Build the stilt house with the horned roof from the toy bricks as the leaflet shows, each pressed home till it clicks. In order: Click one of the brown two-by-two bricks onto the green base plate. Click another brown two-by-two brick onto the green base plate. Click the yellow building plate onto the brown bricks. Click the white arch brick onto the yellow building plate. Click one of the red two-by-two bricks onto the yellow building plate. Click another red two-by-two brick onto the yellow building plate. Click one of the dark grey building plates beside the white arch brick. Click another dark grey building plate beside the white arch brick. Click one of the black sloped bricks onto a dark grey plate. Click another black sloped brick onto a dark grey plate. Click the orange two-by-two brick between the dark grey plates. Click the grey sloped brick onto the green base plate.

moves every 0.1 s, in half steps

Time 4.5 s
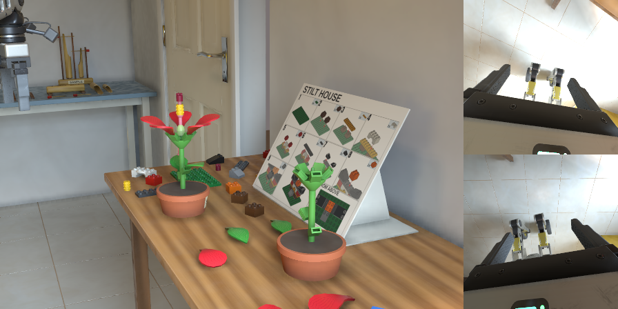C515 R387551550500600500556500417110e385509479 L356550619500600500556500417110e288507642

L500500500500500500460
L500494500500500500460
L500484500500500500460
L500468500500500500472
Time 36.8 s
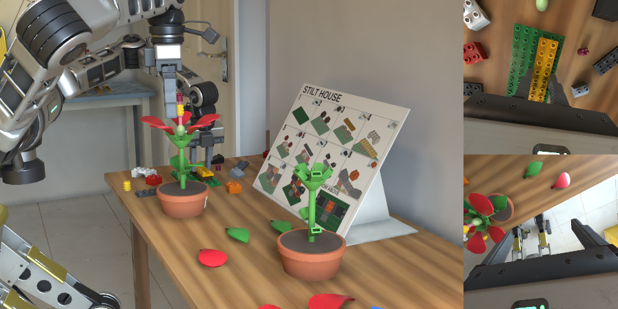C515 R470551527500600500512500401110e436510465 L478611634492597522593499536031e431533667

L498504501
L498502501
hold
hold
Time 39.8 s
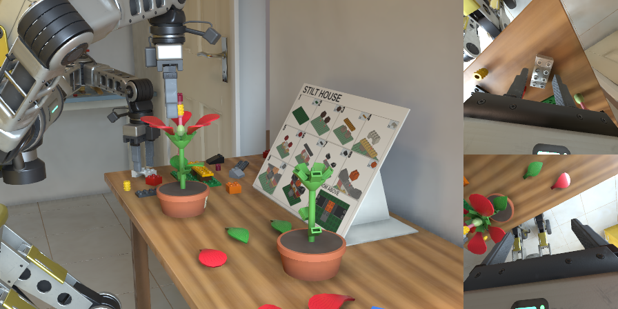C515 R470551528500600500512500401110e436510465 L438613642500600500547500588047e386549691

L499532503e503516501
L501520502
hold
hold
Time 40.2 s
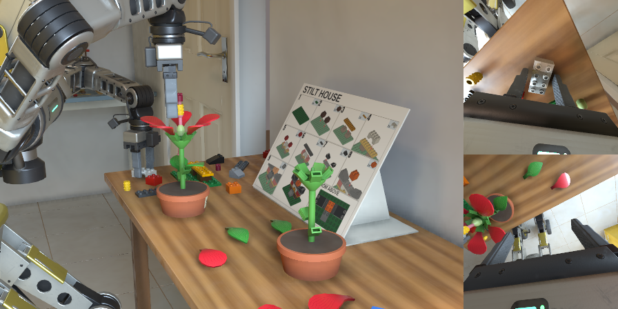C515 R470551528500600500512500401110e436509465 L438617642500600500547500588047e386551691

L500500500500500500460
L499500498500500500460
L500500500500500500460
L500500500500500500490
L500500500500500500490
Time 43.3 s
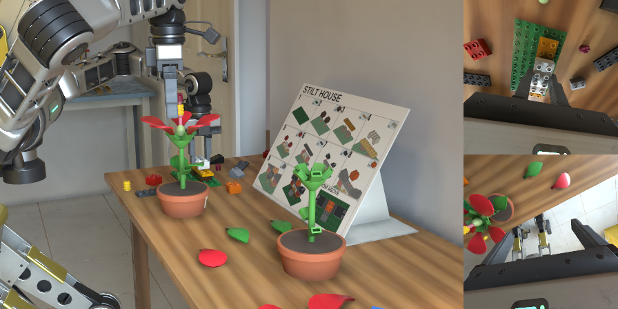C515 R471551528500600500512500401110e436509465 L477608634500600500593500537031e421540678

L500512500
L500512500
L500516500
L500518500
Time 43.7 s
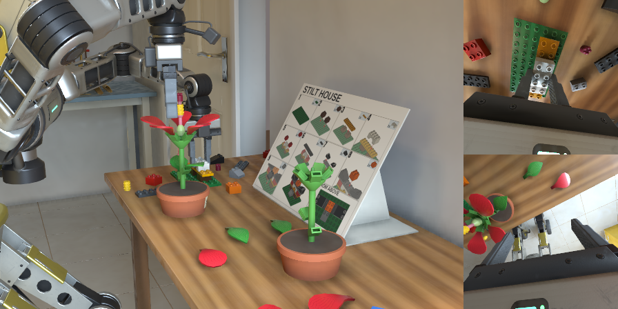C515 R470551527500600500512500401110e436509465 L477609634500600500593500537031e421540678

hold
hold
L500508500500500500500
L500504500
L500502500
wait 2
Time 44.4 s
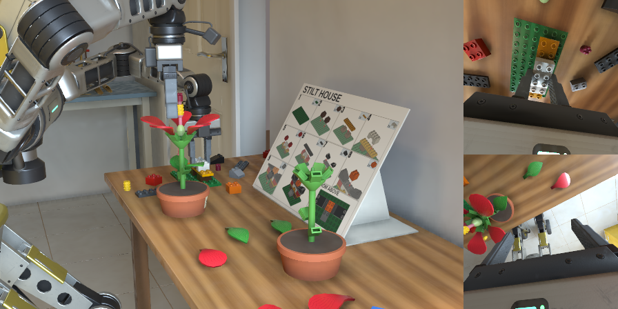C515 R470551528500600500512500401110e436510465 L477609634500600500593500537031e421540678

L500502500500500500516
hold
hold
hold
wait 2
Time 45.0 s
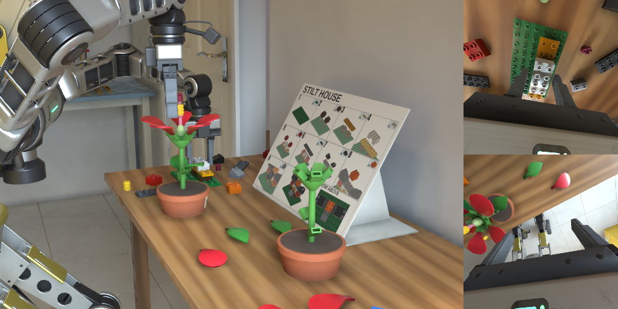C515 R470551528500600500512500401110e436509465 L477609634500600500593500537047e421540678

L503486501
L506470504497494499500
L521460520495476498500
L539460538491456495500
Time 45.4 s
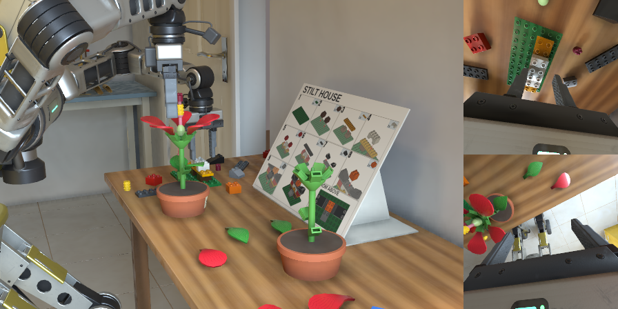C515 R470551528500600500512500401110e436509465 L481603637501600497588500547047e420539678

L559472556487438490500e491492504
L569488565487428488500
L574498571488422486500
L575502573489422483500
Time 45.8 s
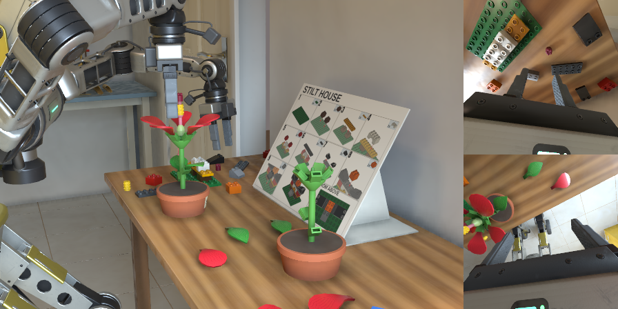C515 R471551528500600500512500401110e436509465 L493600649512599492558500582047e419539679

L576502575492422480500
L576504575494420479500
L577504577498420479500
L576502579502422480500
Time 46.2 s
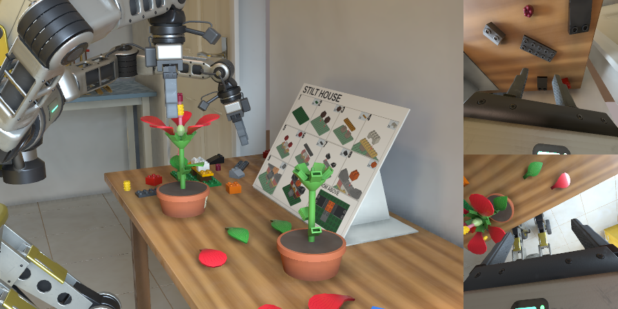C515 R470551528500600500512500401110e436509465 L511600667531595501496500600047e422541677

L576504579504422479500
L573506578507422480500e552502457
L564518573508428484500
L555528562509440485500
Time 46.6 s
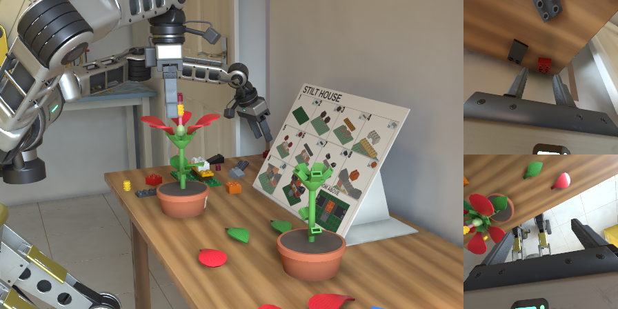C515 R470551527500600500512500401110e436509465 L526603683536590523445500583047e433543669

L534536540507462491500
L516532517507482495500
L504520505
hold
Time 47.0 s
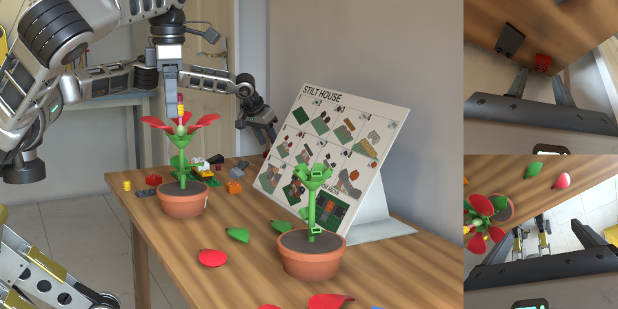C515 R470551528500600500512500401110e436509465 L529608687535588531434500575047e439548663

hold
hold
hold
L500514500
L500530500
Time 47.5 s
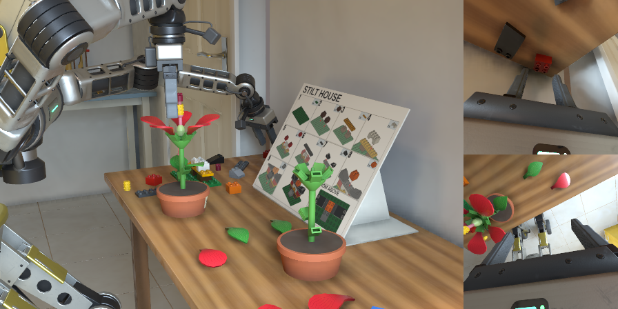C515 R470551528500600500512500401110e436509465 L529609687536588531434500576047e439548663

L500538500
L500534500
L500520500
hold
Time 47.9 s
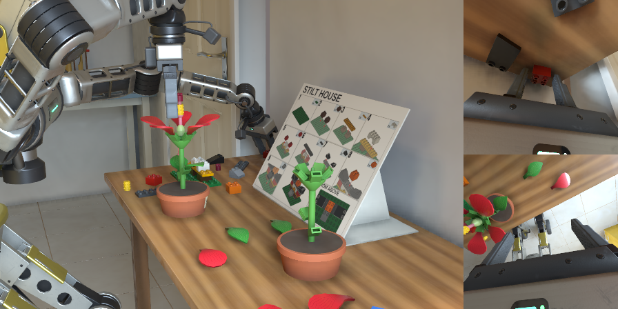C515 R471551528500600500512500401110e436509465 L529616687535588531435500576047e439551662

hold
L500500500500498500460
L500500500500498500460
L500500500500500500469
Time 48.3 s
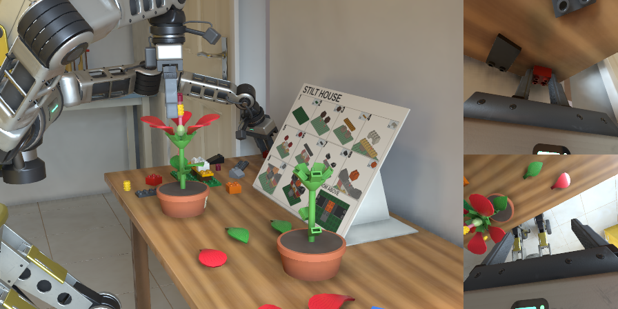C515 R470551528500600500512500401110e436509465 L529616687535588531434500575030e440551662

hold
hold
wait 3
L497486499500502500500
L494472496500506500500
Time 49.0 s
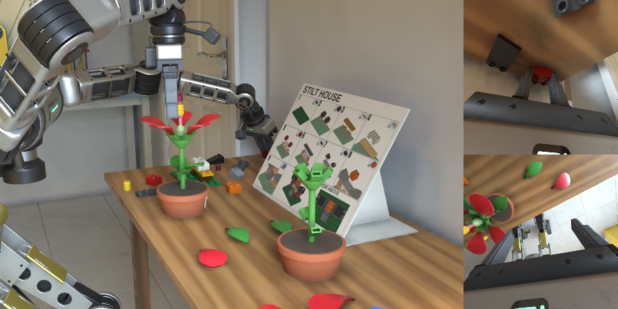C515 R471551528500600500512500401110e436509465 L529615687536588531435500576030e439551663

L478458483500524500500
L459452467498546501500
L438460454498564501500
L427474443498574501500
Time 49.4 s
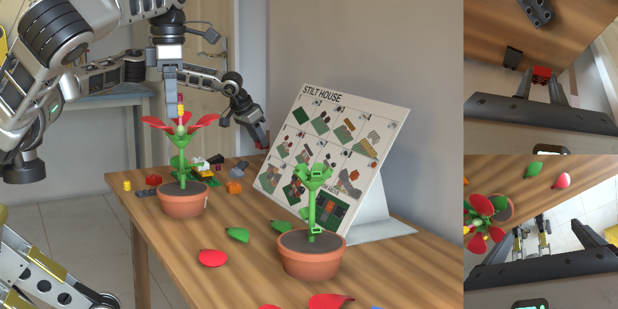C515 R470551528500600500512500401110e436509465 L521606681543588519459500591030e427544675

L421484439500580500500
L421486439500582500500e414504548
L419486440498582501500e426510536
L418488441499582503500e434516529
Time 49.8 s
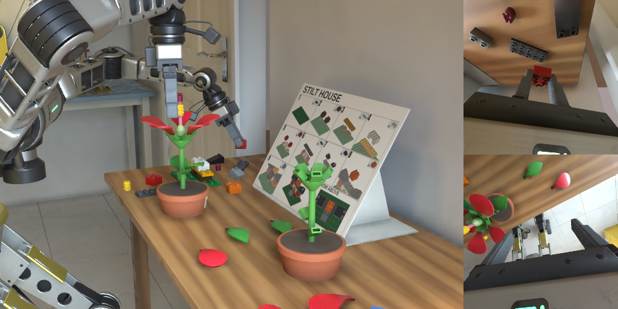C515 R470551528500600500512500401110e436509465 L504602668547588493516499599030e408544685

L415488440498582501500e440516522
L415488440498582501500
L415488440500582500500
L416492443500580500500
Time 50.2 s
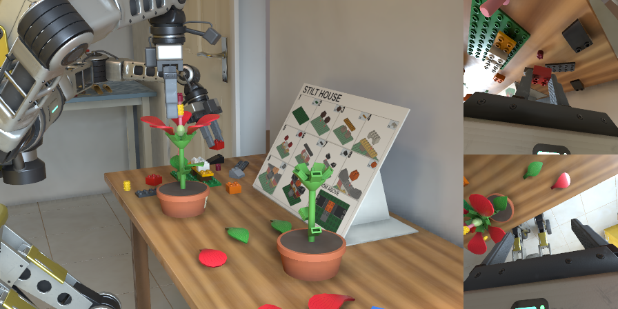C515 R471551528500600500512500401110e436510465 L486600656535588468568499573030e397548689

L422506447499572503500
L436520455499558503500
L461528468498536501500
L484528483500518500500
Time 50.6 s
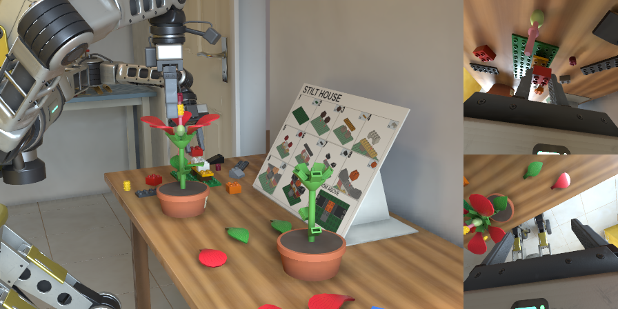C515 R470551528500600500512500401110e436510465 L473603647519588457592500539030e394550690

L497518493
hold
hold
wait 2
L499504498
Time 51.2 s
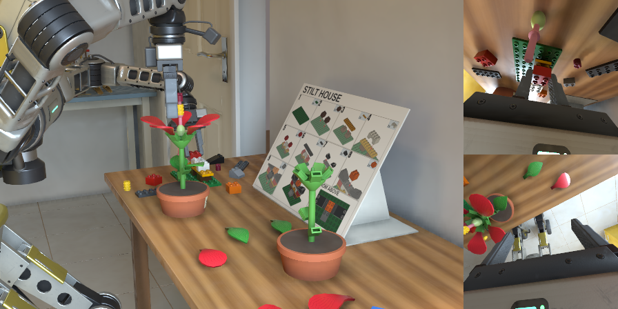C515 R470551528500600500512500401110e436510465 L473605646517588456593500536030e394550690

L501508497499498498500
L501508497
L500506500
L500506500
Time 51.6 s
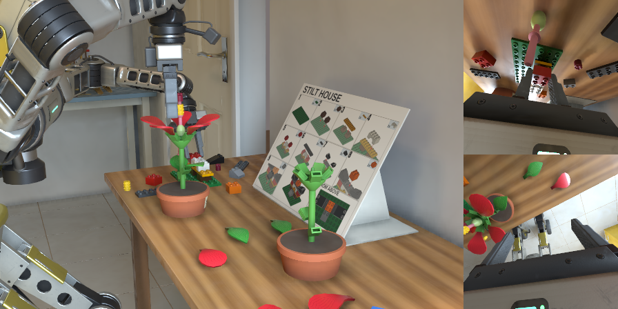C515 R470551528500600500512500401110e436510465 L473606646518588456593499537030e394551690

L500506500
L500508500
L499512498
L501516497
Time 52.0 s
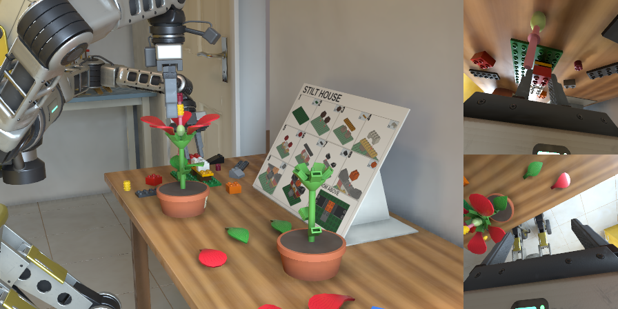C515 R470551528500600500512500401110e436510465 L473607645519588456593499537030e394551690

L501516497
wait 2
L500508500
L498504501
L498502501
hold
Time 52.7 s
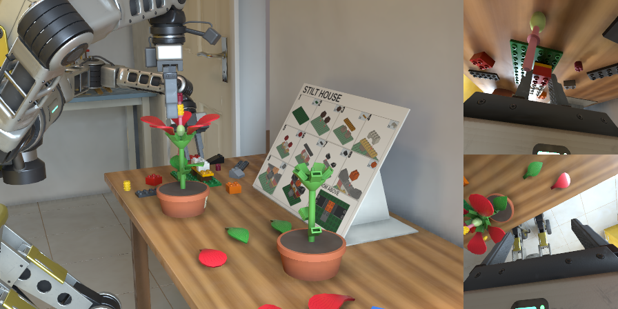C515 R471551527500600500512500401110e436510465 L473608645519588456593499537030e394551690

hold
L500502500501500502517
hold
hold
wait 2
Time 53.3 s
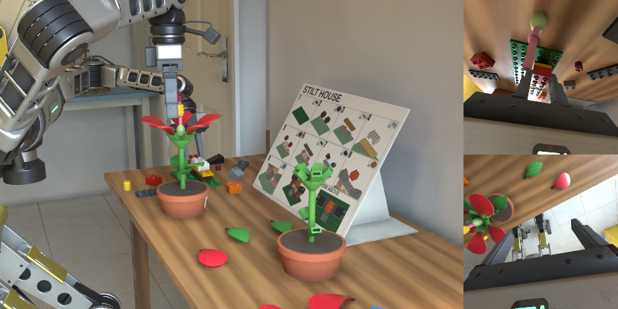C515 R470551528500600500512500401110e436510465 L473608645518588456593499537046e394551690

hold
hold
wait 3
L500484500
L497468497501500502500
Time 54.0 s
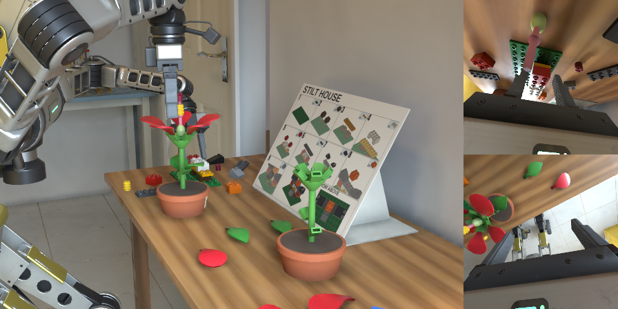C515 R471551528500600500512500401110e436510465 L473607645518588456593500537047e394551690

L487458490506494504500
L474460478514486507500e487480501
L451478459524472512500
L432498444532458519500
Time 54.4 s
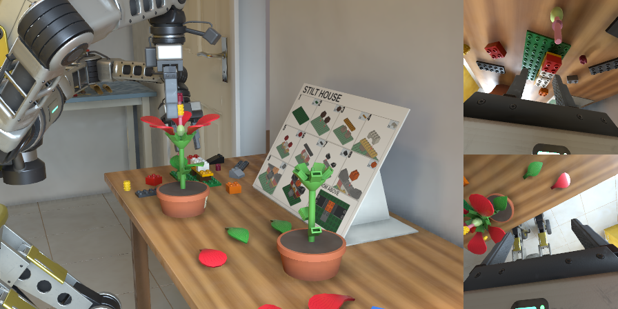C515 R471551528500600500512500401110e436510465 L467599641517593467588500547047e393547690

L415512435537450526500
L413514434536446531500
L428522445528456527500
L450532462517468521500
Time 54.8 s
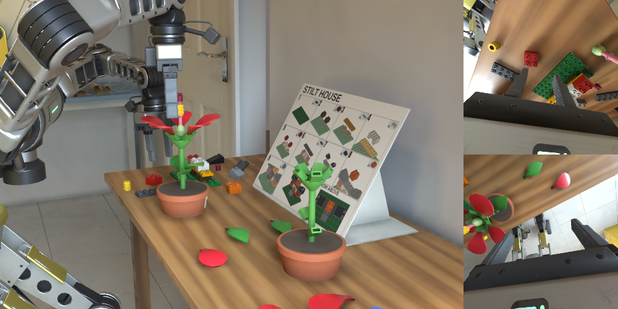C515 R470551528500600500512500401110e436510465 L452602629507600494569499572047e403541687

L473538481507482512500
L488536492
L497522497
L499508498500500500500
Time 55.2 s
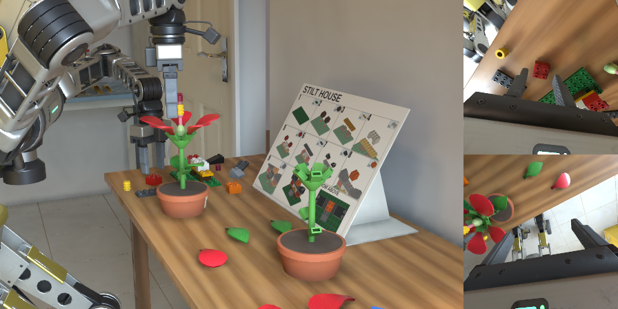C515 R470551528500600500512500401110e436510465 L446609625500600500561500579047e408542685

hold
hold
hold
L501514502
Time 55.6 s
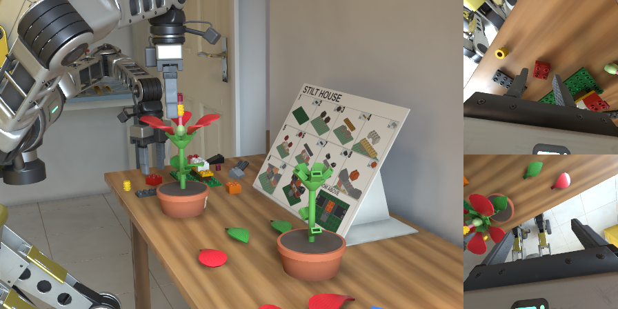C515 R470551528500600500512500401110e436510465 L446610625500600500561500579047e408541685

L501528502
L501536502e506506500
L501534502
L501520502
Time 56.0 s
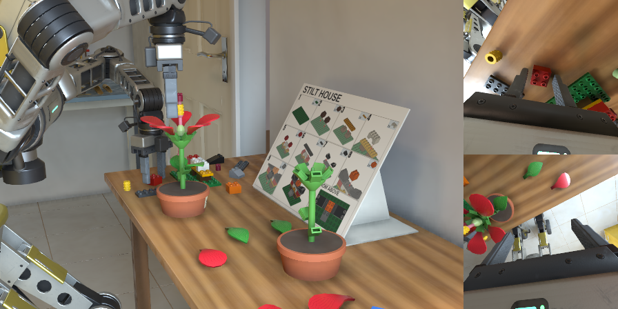C515 R470551528500600500512500401110e436510465 L447617625500600500561500579047e409543685

hold
L500500500
L500500500500500500460
L500500500500500500460
L500500500500500500464
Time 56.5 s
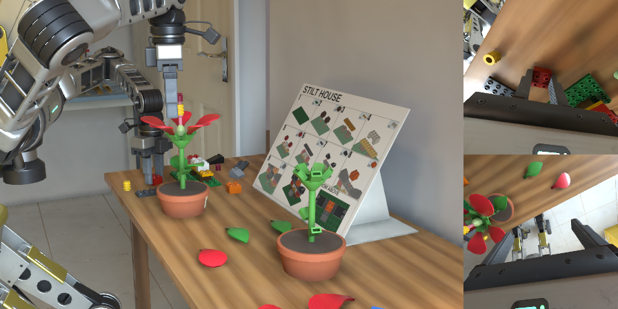C515 R470551528500600500512500401110e436510465 L447617626500600500561500580031e410544685

hold
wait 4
L502486499
L510468498500504500500
L535450495500514500500
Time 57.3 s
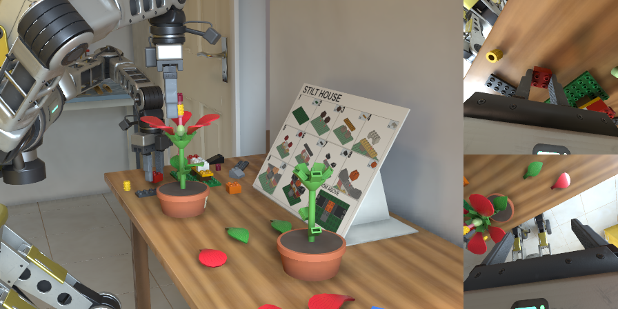C515 R470551528500600500512500401110e436510465 L447614625500600500561500579030e409542685

L562442492500528500500
L591444491500540500500
L609456488500546500500e564472457
L611468487500546500500e567478451
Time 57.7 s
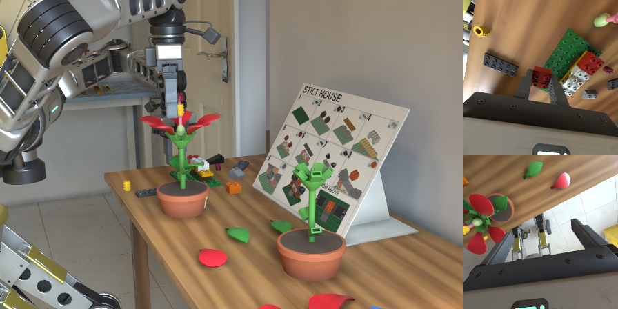C515 R470551528500600500512500401110e436509465 L465603623500600500580500560030e419537678

L601476487500544500500
L573500494500534500500
L548522500499522498500
L522534506
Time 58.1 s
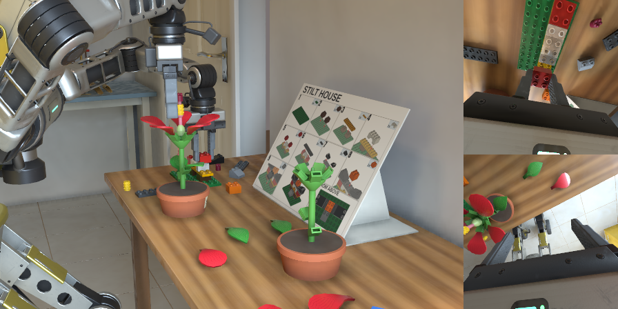C515 R471551528500600500512500401110e436509465 L481602622499600500592501539030e429537670

L507534506501504497500
L500522504
L499508503500500500500
hold
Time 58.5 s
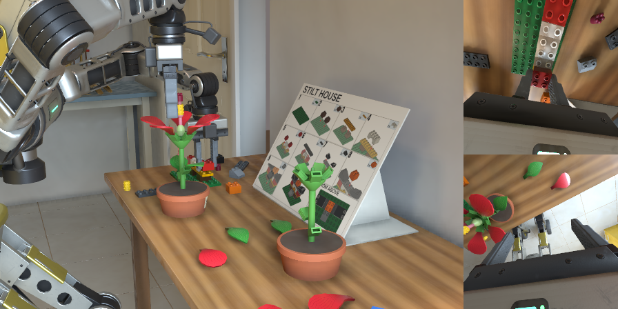C515 R470551528500600500512500401110e436509465 L482606623500600500593500537030e430539671

hold
hold
L498502501
L496504502
L496504502500498500500
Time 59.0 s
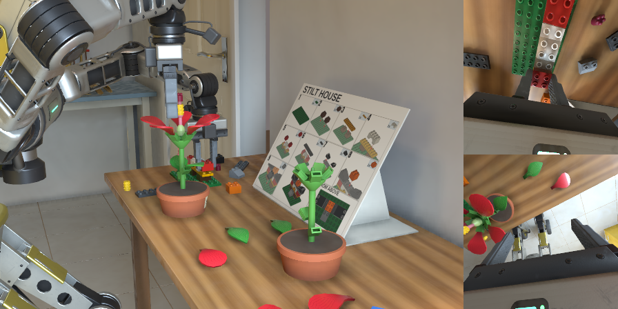C515 R470551528500600500512500401110e436509465 L482607623500600500593500537030e429539671

L498504501
L500504500
L500504500
L500504500
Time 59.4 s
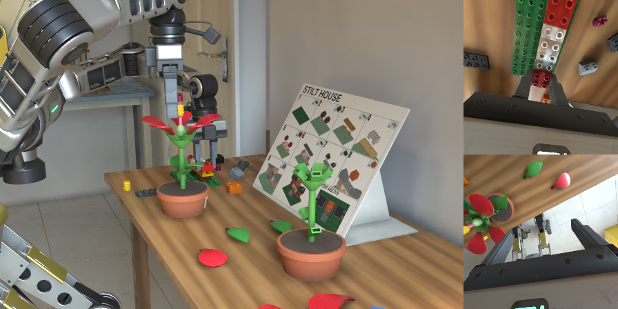C515 R470551528500600500512500401110e436509465 L482608623500600500593500538030e429540671

L500506500
L500510500
L500512500
L500516500
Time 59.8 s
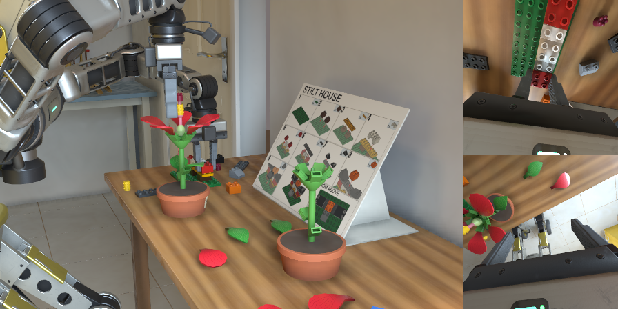C515 R470551528500600500512500401110e436509465 L482608623500600500593500538030e429540671

L500518500500500500500
hold
hold
L500508500
L500502500
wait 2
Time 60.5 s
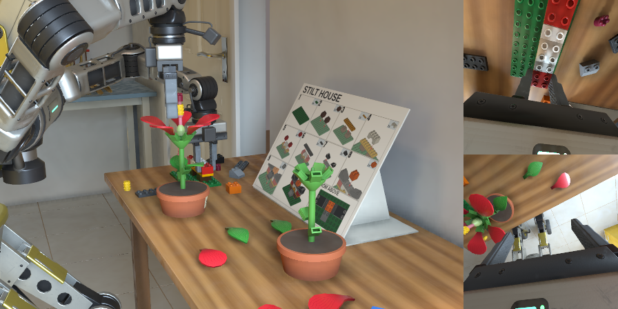C515 R470551528500600500512500401110e436510465 L482609623500600500593500538030e430540671

hold
L500500500500500500516
hold
hold
hold
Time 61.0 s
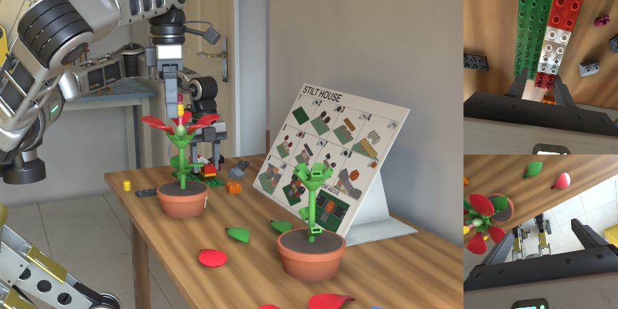C515 R470551528500600500512500401110e436509465 L482609623500600500593500538046e430540671

hold
hold
L501486502
L505468507498504501500
L515456522498512501500
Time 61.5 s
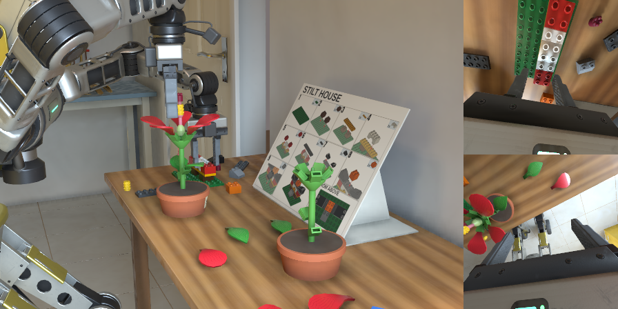C515 R470551528500600500512500401110e436509465 L482605624500600499593500536046e429539671

L527458545500522500500
L545478574502534499500e493496505
L559498597500544500500
L568512608500552500500
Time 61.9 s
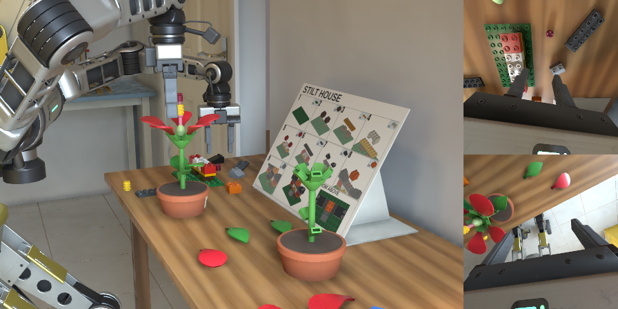C515 R470551528500600500512500401110e436509465 L491601638500600499599500515046e428539672

L568518608500554500500
L562528598502548499500
L551540583502540499500
L533542554502526499500
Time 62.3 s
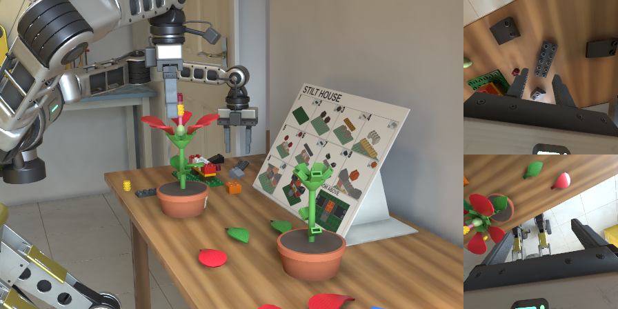C515 R471551528500600500512500401110e436509465 L505608660499600499598500478046e433545669

L516538524502514499500
L507522506
hold
hold
hold
